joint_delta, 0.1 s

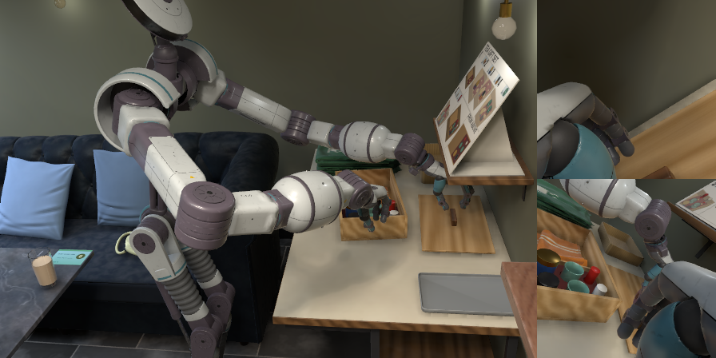R joints 81 54 -91 105 91 -28 -21, 656 -104 175, 11 20 -97, 45 86 23, 25, tips 22 35 154, 30 81 154, 6 81 154. L joints 59 24 -49 67 22 -52 38, 920 175 79, 17 0 -99, -99 -1 -17, 35, tips 21 -30 153, 30 -86 154, 6 -86 154. Torso joints 555. Base. Camera 677 -1515 1025, -21 87 -44, 98 18 -9

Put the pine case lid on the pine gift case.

R500500500500500500499499t500499500i500500500m500500500 L498498499496496504501501t500500500
